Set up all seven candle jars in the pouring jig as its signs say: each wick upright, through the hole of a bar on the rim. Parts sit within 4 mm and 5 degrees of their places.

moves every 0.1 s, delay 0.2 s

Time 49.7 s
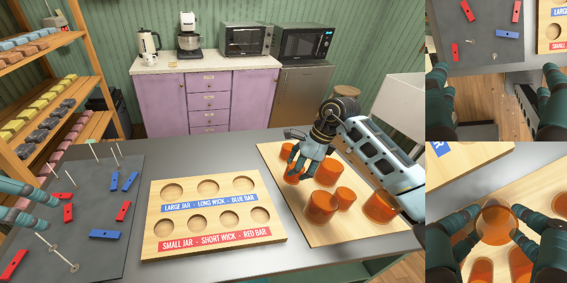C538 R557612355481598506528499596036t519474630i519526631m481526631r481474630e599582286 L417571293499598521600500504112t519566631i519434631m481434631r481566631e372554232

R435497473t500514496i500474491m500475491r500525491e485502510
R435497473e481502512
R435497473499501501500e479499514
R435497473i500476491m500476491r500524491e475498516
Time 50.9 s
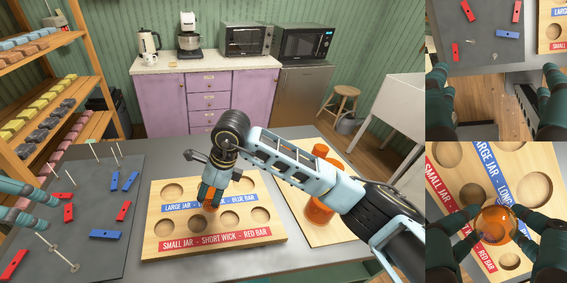C538 R493609330482598506531500595036t519474630i519526631m481525631r481475630e570581299 L417571293499598521600500504112t519566631i519434631m481434631r481566631e372554232

R443500475e450499501
R451503478500501501500
R464507484
R476511489
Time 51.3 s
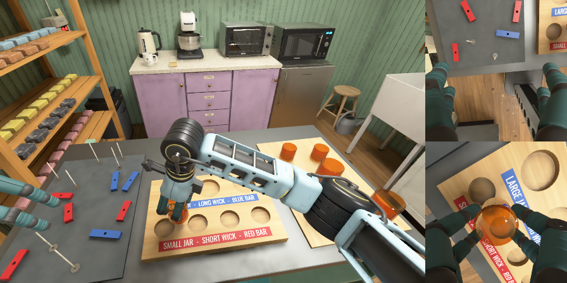C538 R471610321483598506532500595036t519474630i519526631m481525631r481474630e553579301 L417571293499598521600500504112t519566631i519434631m481434631r481566631e373554232

R488509494
hold
hold
hold
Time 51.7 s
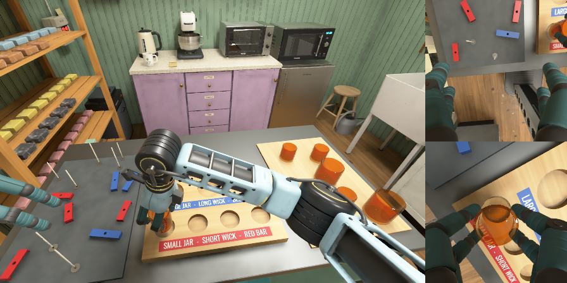C538 R466613319483598506533500595036t519474630i519526631m481525631r481475630e548580300 L417571293499598521600500504112t519566631i519434631m481434631r481566631e372554233

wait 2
R502500499
R502503500
R502505500t499513497i501475491m501476491r501524492
R502506500
R503506499i501475491m501476491r501524492
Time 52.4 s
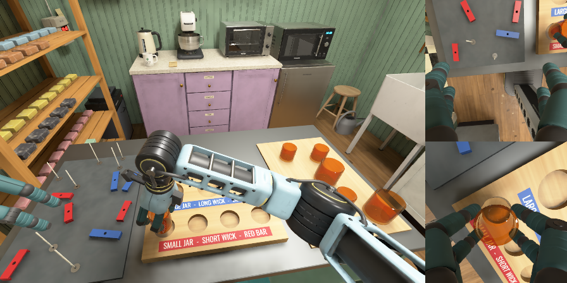C538 R466613319482598506533500595036t519474630i519526631m481525631r481474630e548581300 L417571293499598521600500504112t519566631i519434631m481434631r481566631e372554233

R503506499i501476491m501476491r501524491
R503506500i501476491m501476491r501524491
R502506500i501476491m501477491r501524491
R502506500i501476491m501477491r501524491
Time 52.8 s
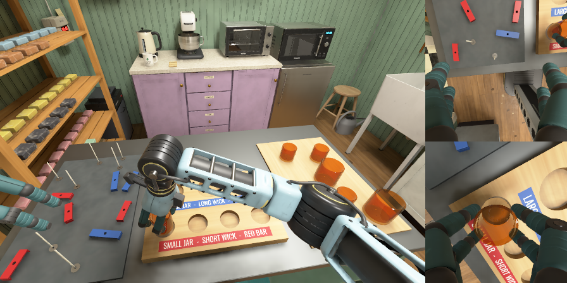C538 R467616319482598506533500595036t519474630i519526630m481525631r481474631e549582299 L417571293499598521600500504112t519566631i519434631m481434631r481566631e372554232

R501506499i501476491m501476491r501524491
R501506499i501476491m501476491r501524491
R501506499i501476491m501476491r501525491
R501506499i501476491m501476491r501525491
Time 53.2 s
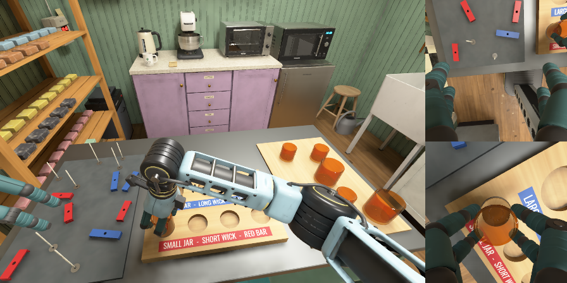C538 R467618319482598506533500595036t519474630i519526630m481525630r481474631e549583299 L417571293499598521600500504112t519566631i519434631m481434631r481566631e372554232

R501506499i501476491m501476491r501525491
R501506499i501476491m501476491r501524491
R501505499i501476491m501477491r501524491
R501504499i501476491m501477491r501524491
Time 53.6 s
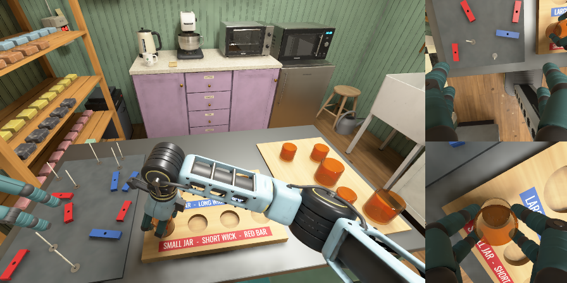C538 R467621319482598506532500595036t519474630i519526630m481525630r481474631e550584299 L417571293499598521600500504112t519566631i519434631m481434631r481566631e372554232

Ri501476491m501476491r501525491
R501499499t499514496i501476491m501476491r501525491
Ri501476491m501476491r501525491
Ri502476491m502476491r502525491
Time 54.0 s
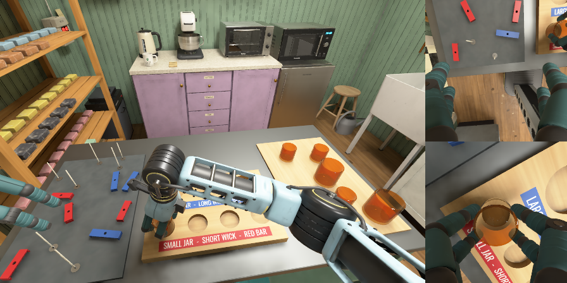C538 R467622319482598506532500595036t519474630i519525630m481525630r481474631e549584299 L417571293499598521600500504112t519566631i519434631m481434631r481566631e372554233

Ri502476491m502476491r502525491
Ri502476491m502476491r502525491
Ri502476491m502476491r502525491
R502500499500500500500t500507499i501487497m501488497r501513497
Rt501500500i500501500m500500499r500500499
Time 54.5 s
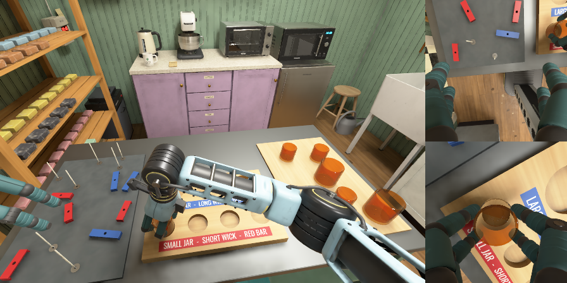C538 R467621319482598506533500595036t519473630i519526630m481525630r481474631e550584299 L417571293499598521600500504112t519566631i519434631m481434631r481566631e372554233

Rt500498500i500502500m500502500r500498500
Rt500496500i500504500m500504500r500496500
Rt499489500i500510500m500511500r500489500
Rt499479500i500521500m500522500r500479500
Rt499485500i500517500m500517500r500484500
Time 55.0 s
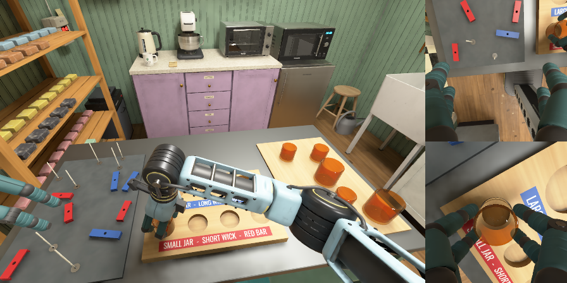C538 R467621319482598506533500595052t519465631i519533631m481533630r481466631e550584299 L417571293499598521600500504112t519566631i519434631m481434631r481566631e372554233

Rt500493500i500510500m500510500r500491500
hold
hold
R501493499
R501483499
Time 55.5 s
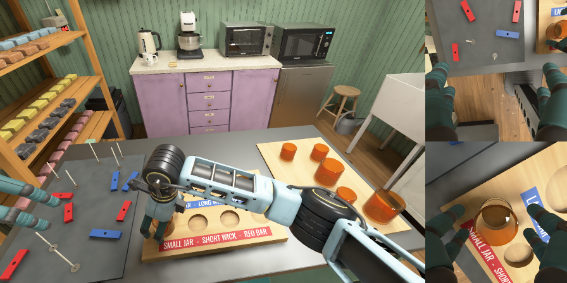C538 R467621319482598506533500595076t519454631i519546631m481546631r481454631e550584299 L417571293499598521600500504112t519566631i519434631m481434631r481566631e372554233

R504470499
R510458500
R524457502500500501500
R543464503501500502500e539484508
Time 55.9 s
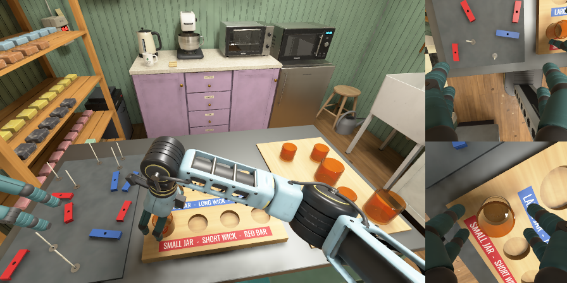C538 R468613319482598506533500595076t519454631i519546631m481546631r481454631e550580300 L417571293499598521600500504112t519566631i519434631m481434631r481566631e372554233

R558477505501500503500
R567488506501500503500
R570497506500500503500
R570501506500500502500
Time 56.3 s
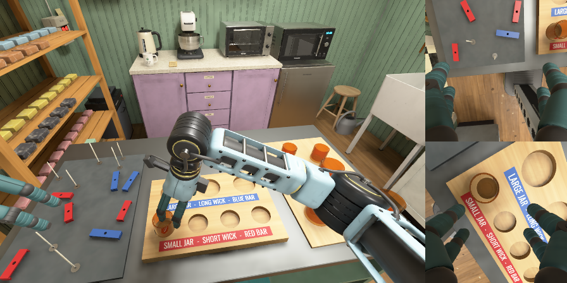C538 R485603321479597508532500595076t519454631i519546631m481546631r481454631e566576302 L417570293500598521600500504112t519566631i519434631m481434631r481566631e372554233

R569503506501500502500
R570503506501500502500
R570504506501500503500
R571503506500500503500
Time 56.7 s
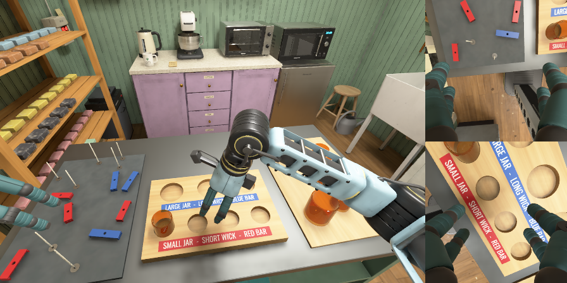C538 R508603324475596509532500595076t519454631i519546631m481546631r481454631e589578294 L417570293500598521600500504112t519566631i519434631m481434631r481566631e372554232

R571503506500500503500
R571503506501500502500
R570504506501500502500
R569503506501500502500e535489455
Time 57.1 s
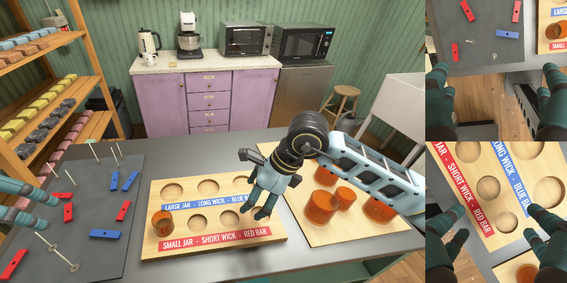C538 R532604326471595510532500595076t519454631i519546631m481546631r481454631e608576280 L417570293500598521600500504112t519566631i519434631m481434631r481566631e372554232

R568503506501500503500
R568503506501500503500
R565503506501500502500
R559502505501500502500
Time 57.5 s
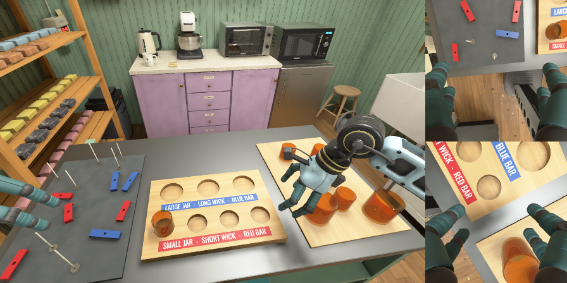C538 R556606329467594511532500595076t519454631i519546631m481546631r481454631e620571264 L417571293499598521600500504112t519566631i519434631m481434631r481566631e372554233

R549501504
R538501503501500501500
R525500502
R513500500
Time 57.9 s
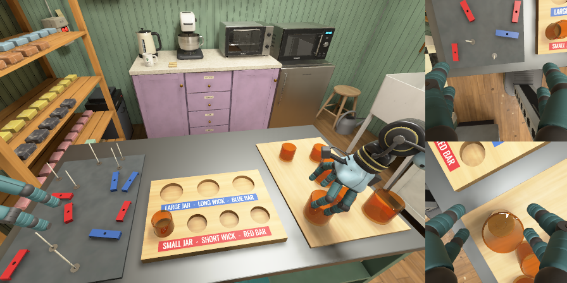C538 R574606331465593512532500595076t519454631i519546631m481546631r481454631e624565255 L417571293499598521600500504112t519566631i519434631m481434631r481566631e372554233

hold
R500500499500500500500
hold
hold
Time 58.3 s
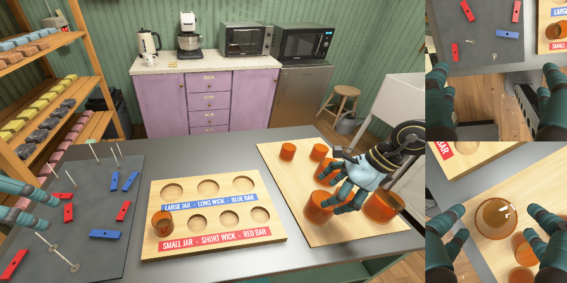C538 R577607331464593512532500595076t519454631i519546631m481546631r481454631e625564254 L417571293499598521600500504112t519566631i519434631m481434631r481566631e372554233

hold
R501507498
R501514498
R501522498
R501524498
R501523498
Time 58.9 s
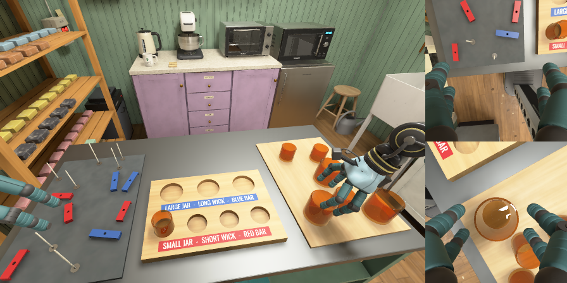C538 R577610331464593512532500595076t519454631i519546631m481546631r481454631e625564253 L417571293499598521600500504112t519566631i519434631m481434631r481566631e372554233

R500519498
R500511499
hold
hold
